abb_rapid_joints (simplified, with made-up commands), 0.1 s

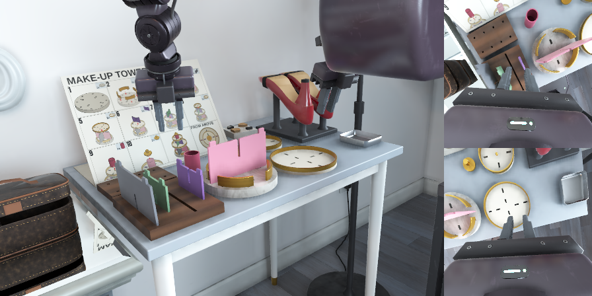R joints 94 46 -107 133 -78 -28 1, 386 -156 152, 34 -3 -94, -9 -100 0, 20. L joints 106 77 -114 129 -64 -10 -66, 423 256 179, 29 -14 -95, -43 -90 0, 28. Torso joints 737. Base. Camera -330 567 389, 82 -47 -32, -51 -86 -6
T_ROB_R: MoveAbsJ [94.3,45.9,-107.4,133.5,-77.9,-27.5,1.3], v10, fine, tool0;
T_ROB_R: g_MoveTo 19.8;
T_ROB_L: MoveAbsJ [106.0,76.9,-113.8,128.9,-63.7,-10.3,-66.4], v10, fine, tool0;
T_ROB_L: g_MoveTo 27.6;
Set_torso [736.6];
Set_base [0.0,0.0,0.0];

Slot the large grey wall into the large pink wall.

T_ROB_L: MoveAbsJ [104.8,82.5,-113.2,128.0,-66.5,-15.3,-55.3], v300, fine, tool0;
Set_base [0.0,-0.1,0.0];
